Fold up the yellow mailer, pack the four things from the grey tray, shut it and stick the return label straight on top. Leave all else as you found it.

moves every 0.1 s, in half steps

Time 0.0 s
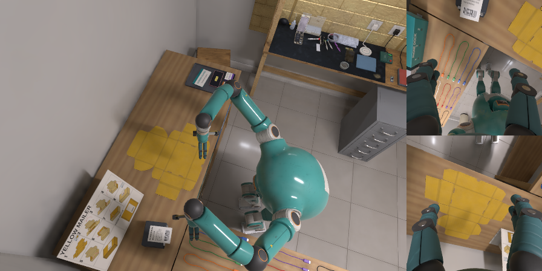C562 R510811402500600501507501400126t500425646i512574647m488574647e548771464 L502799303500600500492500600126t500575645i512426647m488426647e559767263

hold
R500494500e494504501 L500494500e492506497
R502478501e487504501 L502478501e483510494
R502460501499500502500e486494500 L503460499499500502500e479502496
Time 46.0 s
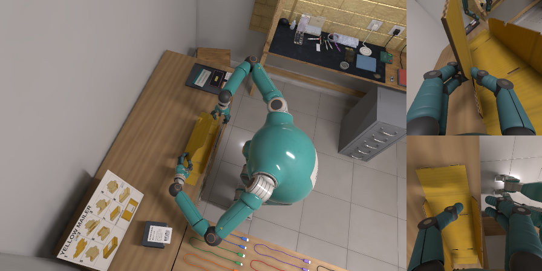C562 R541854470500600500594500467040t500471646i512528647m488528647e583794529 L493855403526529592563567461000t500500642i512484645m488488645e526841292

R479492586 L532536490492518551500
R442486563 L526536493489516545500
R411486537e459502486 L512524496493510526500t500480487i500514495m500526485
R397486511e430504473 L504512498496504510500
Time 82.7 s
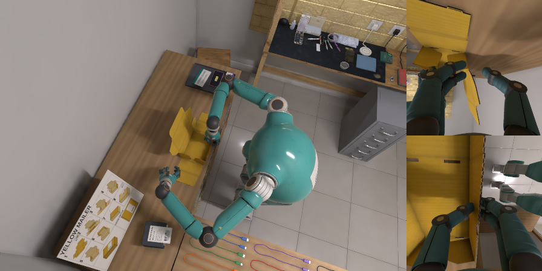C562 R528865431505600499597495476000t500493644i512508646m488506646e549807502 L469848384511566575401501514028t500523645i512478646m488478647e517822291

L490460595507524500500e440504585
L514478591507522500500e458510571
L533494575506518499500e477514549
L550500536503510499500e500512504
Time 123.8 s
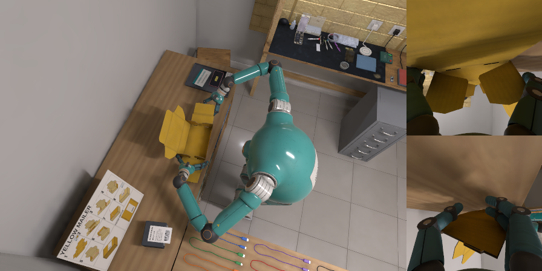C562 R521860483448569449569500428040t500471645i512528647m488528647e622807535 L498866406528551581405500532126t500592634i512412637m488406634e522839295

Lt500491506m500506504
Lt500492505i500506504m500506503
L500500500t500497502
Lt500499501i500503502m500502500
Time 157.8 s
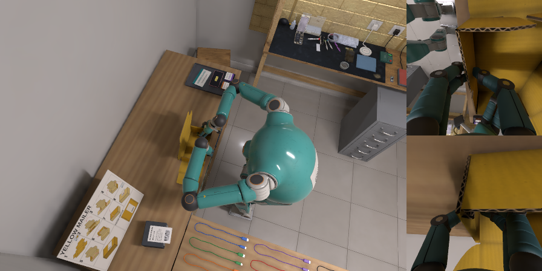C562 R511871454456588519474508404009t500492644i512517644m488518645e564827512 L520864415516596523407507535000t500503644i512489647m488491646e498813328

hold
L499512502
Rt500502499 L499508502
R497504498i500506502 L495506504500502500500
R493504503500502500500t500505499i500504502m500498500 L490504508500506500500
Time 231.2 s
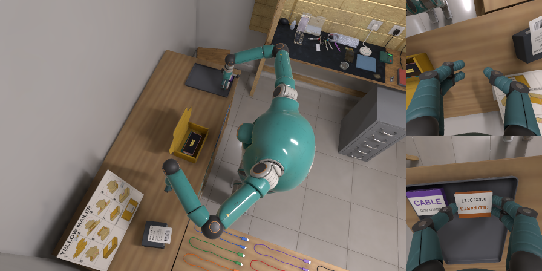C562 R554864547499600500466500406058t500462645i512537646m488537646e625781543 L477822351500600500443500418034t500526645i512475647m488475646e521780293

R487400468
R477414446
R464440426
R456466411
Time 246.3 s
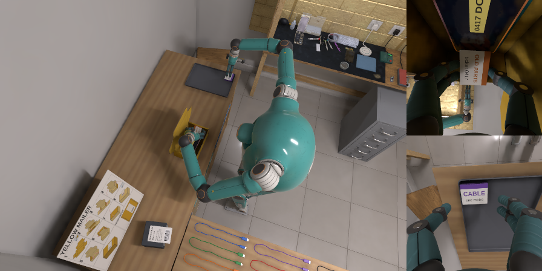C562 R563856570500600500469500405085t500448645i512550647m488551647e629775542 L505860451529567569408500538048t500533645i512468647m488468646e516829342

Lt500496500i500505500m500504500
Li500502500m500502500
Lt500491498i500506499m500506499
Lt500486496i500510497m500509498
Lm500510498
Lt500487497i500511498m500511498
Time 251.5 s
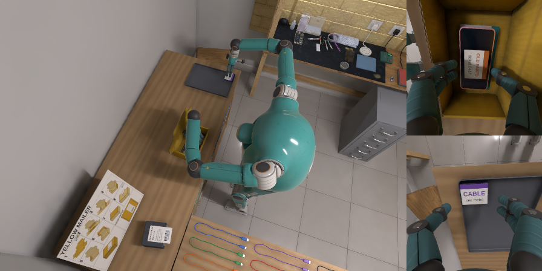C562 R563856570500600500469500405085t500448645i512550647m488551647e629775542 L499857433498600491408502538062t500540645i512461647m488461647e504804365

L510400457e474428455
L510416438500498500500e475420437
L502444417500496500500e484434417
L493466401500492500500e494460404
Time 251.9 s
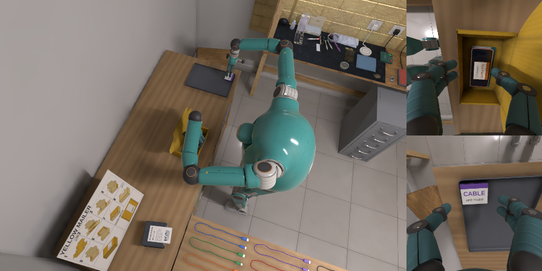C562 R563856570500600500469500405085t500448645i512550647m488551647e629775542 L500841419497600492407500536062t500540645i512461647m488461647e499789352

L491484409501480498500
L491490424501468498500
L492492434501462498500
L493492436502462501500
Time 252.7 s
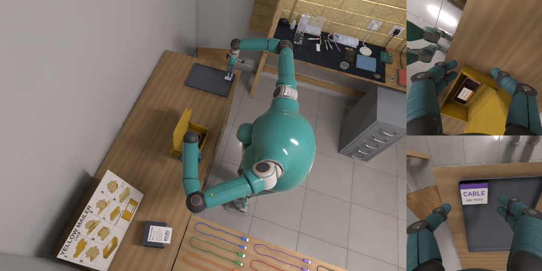C562 R563856570500600500469500405085t500448645i512550647m488551647e629775542 L496838389500600494401499485062t500540645i512461647m488461647e504785319

L493494436503462499500
L493492436503462499500
L493492436502462501500
L491492435502462501500
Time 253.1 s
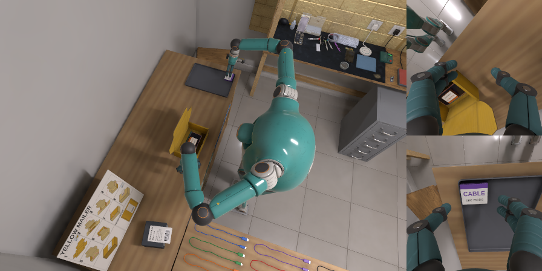C562 R563856570500600500469500405085t500448645i512550647m488551647e629775542 L494836375501600497409499458062t500540645i512461647m488461647e511781306

L491494435502462501500
L493492436502462501500
L493492436502462501500
L493492436502462501500
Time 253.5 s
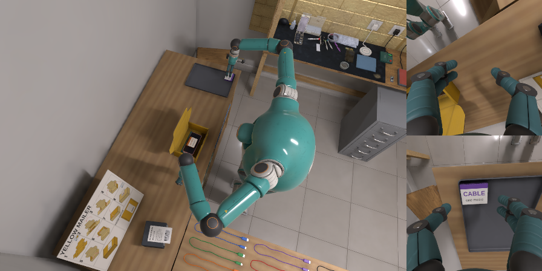C562 R563856570500600500469500405085t500448645i512550647m488551647e629775542 L492834363501600498423499436062t500540645i512461647m488461647e520776294

L493494436502462501500
L492494441502464501500
L495494459502476501500
L497496479502488501500
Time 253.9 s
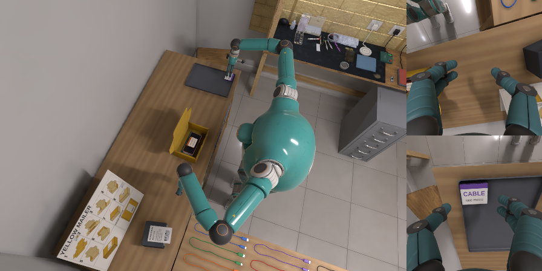C562 R563856570500600500469500405085t500448645i512550647m488551647e629775542 L491833351500600500441500419062t500540645i512461647m488461647e528771287

R500500500 L499500494500496500500
hold
L500500500
hold
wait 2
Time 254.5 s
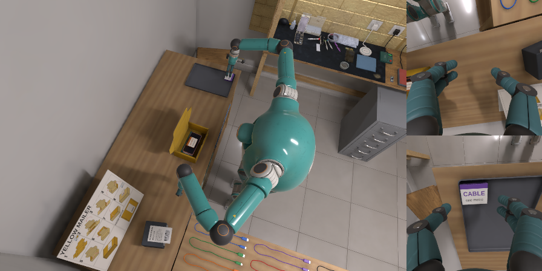C562 R563856570500600500469500405085t500448645i512550647m488551647e629775542 L491833350500600500442500418062t500540645i512461647m488461647e529770286

R498528499496500502500
R499554497491500504500
R499562497
R498550499
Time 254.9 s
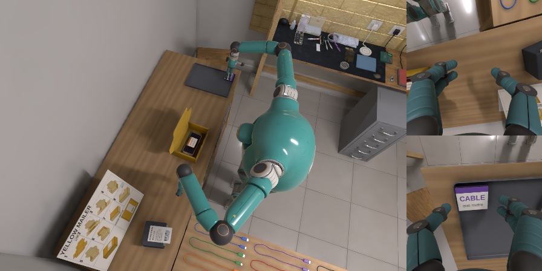C562 R563865569499600496469495405085t500448645i512550647m488551647e628780542 L491833351500600500442500418062t500540645i512461647m488461647e529771286

R500532500
R500514500
R500504500
hold
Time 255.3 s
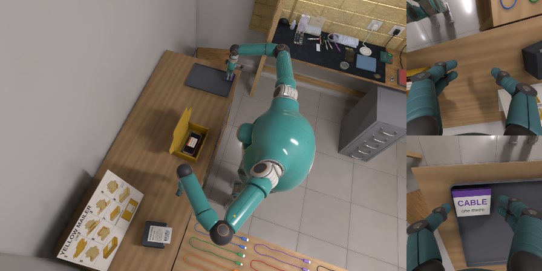C562 R563869569499600496469496405085t500448645i512550647m488551647e627783543 L491833350500600500442500418062t500540645i512461647m488461647e529770286

hold
hold
R497500489
R494500480
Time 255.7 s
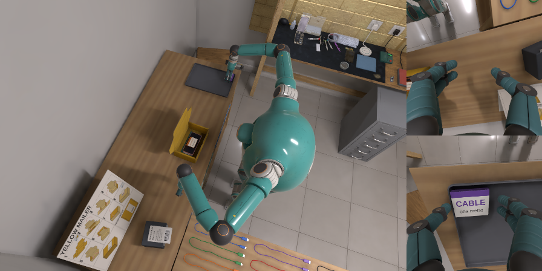C562 R563869568499600496469496405085t500448645i512550647m488551647e627783543 L491833351500600500442500418062t500540645i512461647m488461647e529770286

R492498476
R492498476
R494500480497500501500t500501500
R497502486
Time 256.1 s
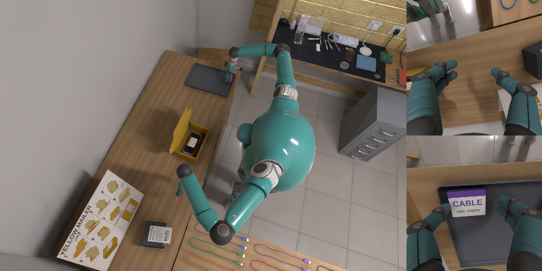C562 R561869563499600495469495405086t500448645i512550647m488551647e628782543 L491833350500600500442500418062t500540645i512461647m488461647e529771286

R497502493
hold
R500500500
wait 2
R501500503503500499500
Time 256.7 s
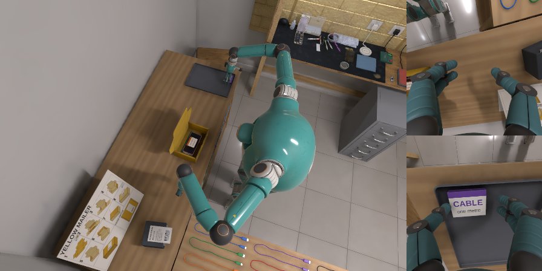C562 R561869562498600495469495405085t500448645i512550647m488551647e628782542 L491833351500600500442500418062t500540645i512461647m488461647e529771286

R501500506508500498500
R501504506508500498500
R500510504
R499514502503500499500
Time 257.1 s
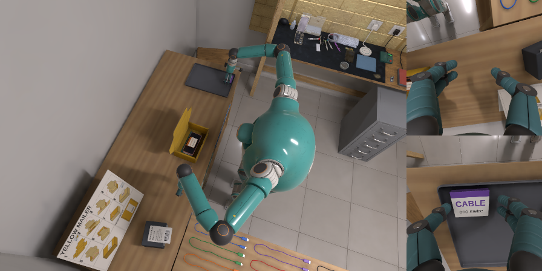C562 R561870563500600499469499405085t500448645i512550647m488551647e627783543 L491833350500600500442500418062t500540645i512461647m488461647e529771286

R500514500
R500508500
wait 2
R500500500
hold
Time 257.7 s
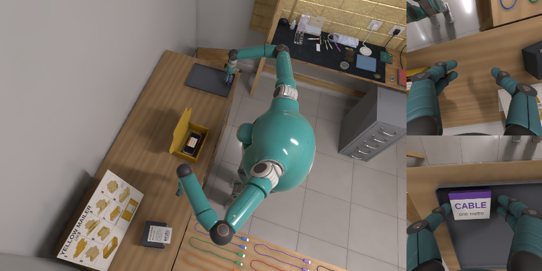C562 R561872564500600500469500405085t500448645i512550647m488551647e627784543 L491833351500600500442500418062t500540645i512461647m488461647e529770286

R501500503t500508500i500492500m500492500
Rt500512500i500488500m500488500
R501500506m500489500
R503500507t500506500i500495500m500495500
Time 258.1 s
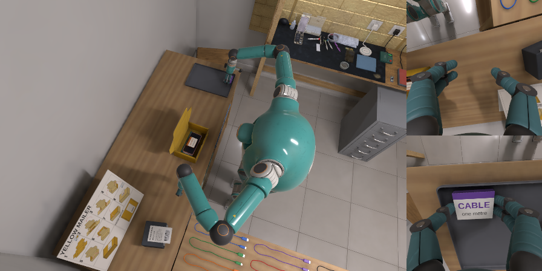C562 R561872564500600500469500405067t500457646i512541647m488542647e627784543 L491833350500600500442500418062t500540645i512461647m488461647e529770286

R501500506t500495500i500499500m500499500
Rt500501500i500495499m500495499
Rt500507499i500491499m500492499
Rt500510499i500491499m500491499
R500500500t500514499i500488499m500488499
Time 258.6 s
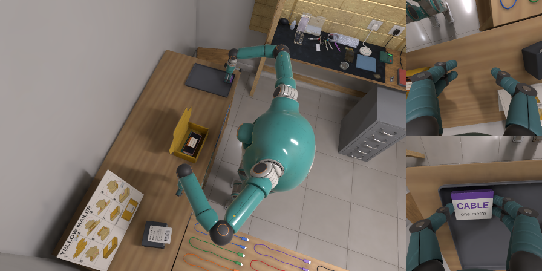C562 R562872565500600500469500405065t500456645i512538646m488538646e627784543 L491833351500600500442500418062t500540645i512461647m488461647e529771286

Rt500514499i500488499m500488499
Ri500488499
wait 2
R500494500
R500486500
R500464500
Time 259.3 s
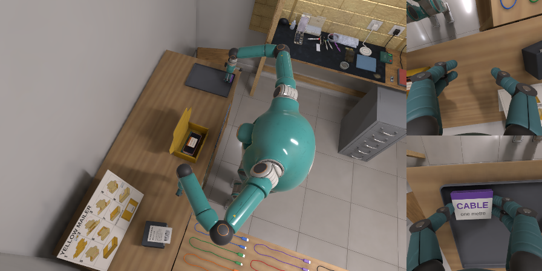C562 R562871565500600500469500405064t500456645i512538647m488538647e627783543 L491833351500600500442500418062t500540645i512461647m488461647e529771286

R499444497
R493422484
R485410467
R475418442498500499500
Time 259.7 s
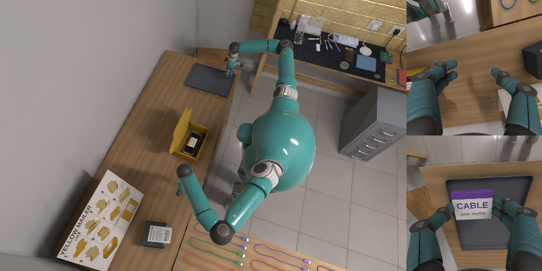C562 R559853560500600501469501405064t500456645i512538647m488538647e629774542 L491833351500600500442500418062t500540645i512461647m488461647e529770286

R466440422
R458468408498502499500
R454486403e466520505
R452498399e455530505
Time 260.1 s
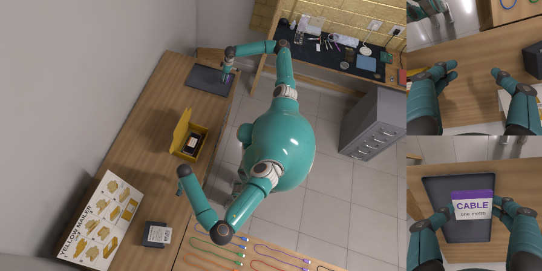C562 R550846541500600501468501405064t500456645i512538647m488538647e625775543 L491833351500600500442500418062t500540645i512461647m488461647e529771286

R452502399
R453502398498502499500
R455504399
R452504399497502501500
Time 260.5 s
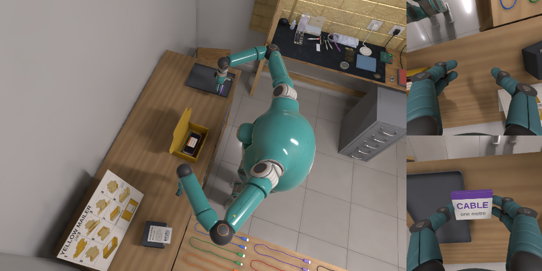C562 R540847519500600500467500406064t500456645i512538647m488538647e612784543 L491833351500600500442500418062t500540645i512461647m488461647e529771286

R452504399
R453504398
R452502399500502500500
R452502399
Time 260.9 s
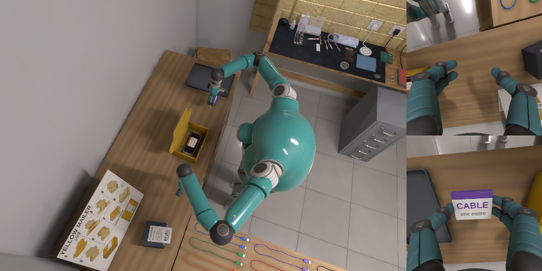C562 R530847500500600500466500406064t500456645i512538647m488538647e595793538 L491833351500600500442500418062t500540645i512461647m488461647e529771286

R452502399497502501500
R453504398
R455504399500502500500
R452502399500502500500
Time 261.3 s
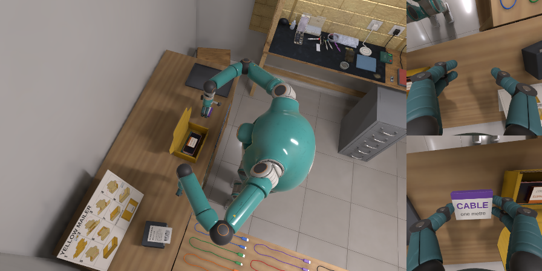C562 R519848476500600500465500406064t500456645i512538647m488538647e575799528 L491833351500600500442500418062t500540645i512461647m488461647e529771286

R452502399
R452502399
R453502398
R452502399498502499500
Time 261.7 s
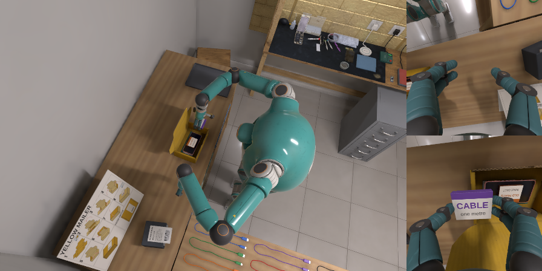C562 R508849454500600500464500407064t500456645i512538647m488538647e558802512 L491833351500600500442500418062t500540645i512461647m488461647e529771286

R454504400
R456502404
R461502415
R476500447
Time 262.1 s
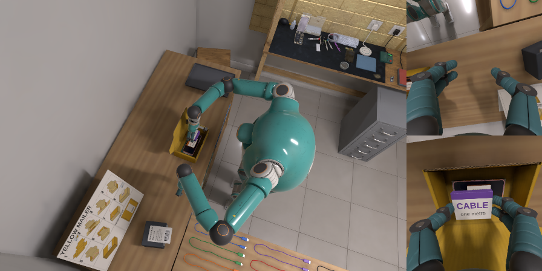C562 R500849437501600500464500407064t500456645i512538647m488538647e547801494 L491833350500600500442500418062t500540645i512461647m488461647e529771286

hold
R500500500
hold
R497506501
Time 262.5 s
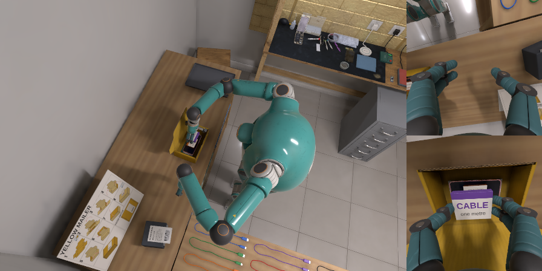C562 R499849434500600500464500407064t500456645i512538647m488538647e546801492 L491833351500600500442500418062t500540645i512461647m488461647e529771286

R494528501
R492554502
R492562502
R496554502
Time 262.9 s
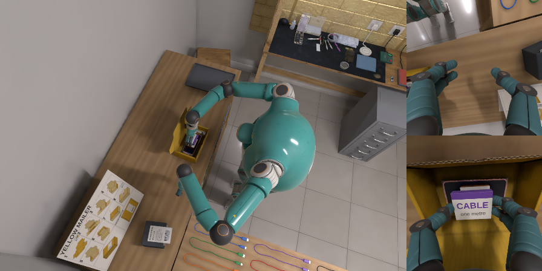C562 R497860435500600500464500407064t500456645i512538647m488538647e547806491 L491833351500600500442500418062t500540645i512461647m488461647e529771286

R500540500
R501526498
R500512500
hold
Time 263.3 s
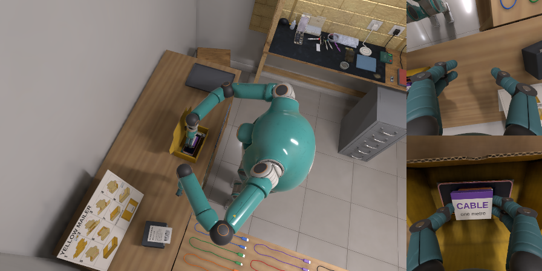C562 R498865435500600500464500407064t500456645i512538647m488538647e548808490 L491833350500600500442500418062t500540645i512461647m488461647e529770286

hold
Rt500511499i500492499m500492499
Rt500504500i500497500m500497500
Rt500499500i500501500m500501500
Rt500498500i500502500m500502500
Rt500497500i500503500m500503500
Rt500496500i500504500m500504500
Rt500489500i500513500m500513500
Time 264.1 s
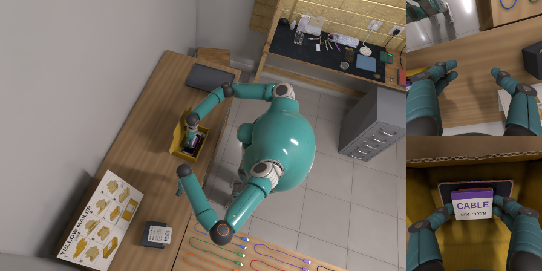C562 R498865435500600500464500407072t500452645i512541647m488541647e548808490 L491833351500600500442500418062t500540645i512461647m488461647e529771286

Rt500493500
hold
hold
hold
hold
